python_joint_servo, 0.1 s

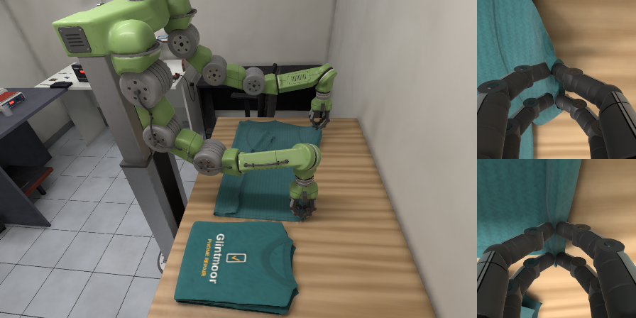R joints 6 2 44 58 137 124 133, 552 -244 37, 6 0 -100, 100 -2 6, 0, tips 18 -9 148, 18 7 148, -18 6 148, -18 -10 148. L joints 5 40 18 41 138 121 -48, 661 248 85, 1 0 -100, 100 -2 1, 0, tips 19 3 147, 18 -13 147, -18 -9 148, -18 6 147. Torso joints 790. Base. Camera 437 -873 809, -13 76 -64, 99 11 -7
right.servo_j([0.100, 0.029, 0.762, 1.010, 2.393, 2.158, 2.314])
right.gripper.move(0.000)
right.move_thumb(0.018, -0.009, 0.148)
right.move_index(0.018, 0.007, 0.148)
right.move_middle(-0.018, 0.006, 0.148)
right.move_ring(-0.018, -0.010, 0.148)
left.servo_j([0.086, 0.703, 0.309, 0.710, 2.413, 2.118, -0.836])
left.gripper.move(0.000)
left.move_thumb(0.019, 0.003, 0.147)
left.move_index(0.018, -0.013, 0.147)
left.move_middle(-0.018, -0.009, 0.148)
left.move_ring(-0.018, 0.006, 0.147)
torso.move(0.790)
base.move(0.000, 0.000, 0.000)

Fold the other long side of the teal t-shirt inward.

right.servo_j([0.102, -0.023, 0.793, 1.063, 2.389, 2.166, 2.308])
right.move_thumb(0.018, 0.024, 0.126)
right.move_index(0.018, -0.039, 0.112)
right.move_middle(-0.018, -0.039, 0.112)
right.move_ring(-0.018, 0.036, 0.113)
left.servo_j([0.090, 0.606, 0.403, 0.785, 2.367, 2.204, -0.891])
left.move_thumb(0.019, -0.030, 0.125)
left.move_index(0.018, 0.032, 0.116)
left.move_middle(-0.018, 0.036, 0.114)
left.move_ring(-0.018, -0.036, 0.113)
